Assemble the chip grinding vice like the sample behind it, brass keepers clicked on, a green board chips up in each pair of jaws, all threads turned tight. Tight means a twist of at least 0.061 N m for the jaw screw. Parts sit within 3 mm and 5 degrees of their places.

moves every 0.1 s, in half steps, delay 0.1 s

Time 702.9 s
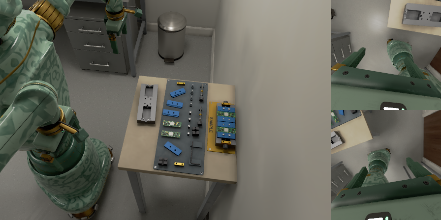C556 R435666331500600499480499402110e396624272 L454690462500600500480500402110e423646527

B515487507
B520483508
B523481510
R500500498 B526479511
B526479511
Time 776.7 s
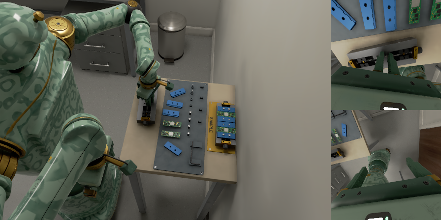C556 R461666312500600500487500401110e427624250 L484730415500600499451499413012e465669486

L536466514
L565478526
L585490536
L595498539502500498500
L597500540
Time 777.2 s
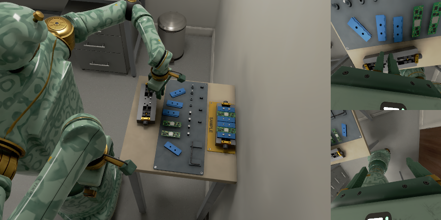C556 R461666312500600500487500401110e427624250 L501723422499600499451499413012e466666485

L597500540e516512478
L595500539
L589506536
L572510530
L544518517
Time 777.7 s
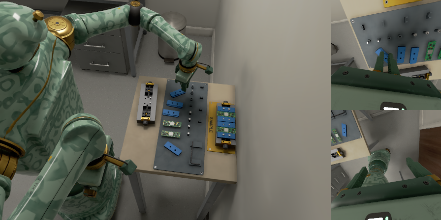C556 R461666312500600500487500401110e427624250 L526724431499600499451499413012e471669478

L521520509
L508514503
L502508500
L498506500
L498504500
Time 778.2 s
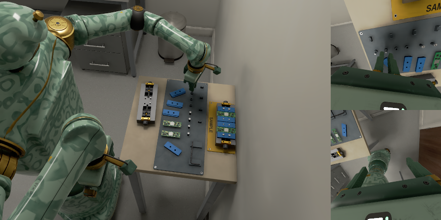C556 R461666312500600500487500401110e427624250 L531728433500600499451500413012e471671476

hold
hold
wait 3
L500510500
L500520500
L500524500
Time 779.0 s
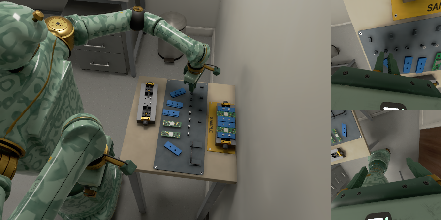C556 R461666312500600500487500401110e427624250 L531730433500600500451500413012e471672476

L500520500
L498512500
hold
hold
L500498500502500500488
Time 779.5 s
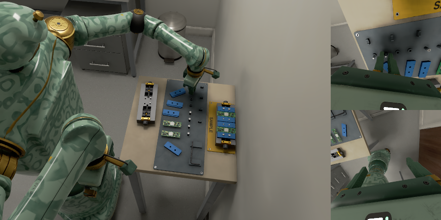C556 R461666312500600500487500401110e427624250 L531734433500600499451500413012e471673476

hold
hold
hold
L498496500
L498482500
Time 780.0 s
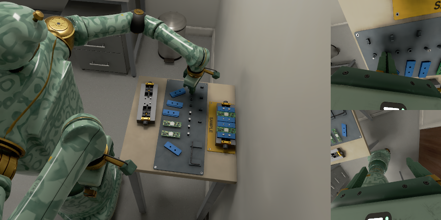C556 R461666312500600500487500401110e427624250 L531734433500600500451500413003e471673475

L498462500
L488448498
L473444494
L441456487498500502500
L412478480
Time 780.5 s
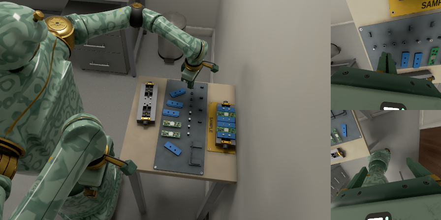C556 R461666312500600500487500401110e427624250 L524722431501600500451500413003e469667481

L396492478
L390498477
L389500474
L391502475
L395502475
